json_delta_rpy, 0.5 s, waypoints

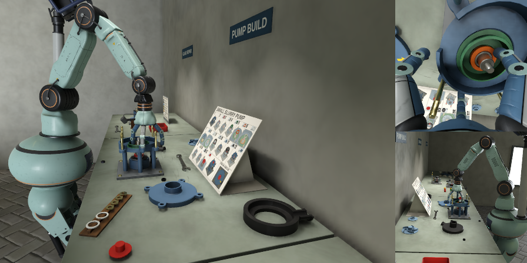R 350 -205 972, 0 0 -100, 26 97 0, 128, tips 0 -72 146, 63 37 146, -62 36 147. Base. Camera 283 -1247 1258, 27 94 -22, 96 -27 1

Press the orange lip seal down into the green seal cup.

{"arm": {"position": {"x": 17.6, "y": -40.0, "z": 9.6}, "rotation": {"roll": -0.3, "pitch": -0.3, "yaw": 0.0}, "grip": 0.89, "thumb": {"thumb_x": 0.0, "thumb_y": -0.4, "thumb_z": 0.3}, "index": {"index_x": -1.9, "index_y": -1.4, "index_z": 1.5}, "middle": {"middle_x": -0.1, "middle_y": 0.0, "middle_z": -0.1}}, "base": {"forward": -0.1, "left": -0.2, "turn_left": 0.0}}
